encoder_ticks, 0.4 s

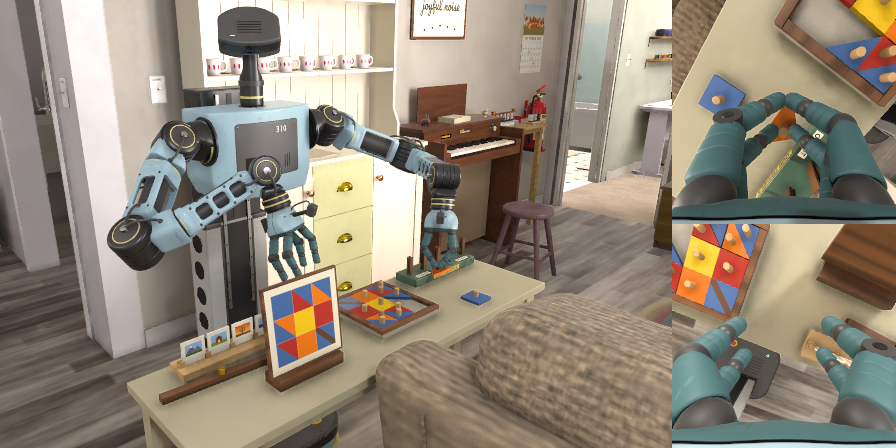R joints 34 43 -40 136 49 -103 131, 407 -135 934, 33 14 -93, 38 -93 0, 69, tips 19 -43 131, 19 43 131, -19 43 131, -19 -43 131. L joints 46 58 -51 103 -105 76 -111, 501 239 866, 18 -27 -95, -83 -55 0, 0, tips 19 8 130, 19 -5 131, -19 -13 131, -19 12 131. Torso joints 680. Base. Camera 1298 -841 1407, -70 64 -31, 68 74 0
2438,2538,1593,3594,2608,873,3537,69,19,-43,131,19,43,131,-19,43,131,-19,-43,131,2567,2710,1462,3221,852,2913,790,0,19,8,130,19,-5,131,-19,-13,131,-19,12,131,680,0,0,2048

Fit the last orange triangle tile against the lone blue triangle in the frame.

2437,2538,1593,3594,2608,873,3537,69,19,-43,131,19,43,131,-19,43,131,-19,-43,131,2560,2681,1452,3275,736,2917,1100,0,19,6,130,19,-2,129,-19,-9,130,-19,9,130,680,0,0,2048
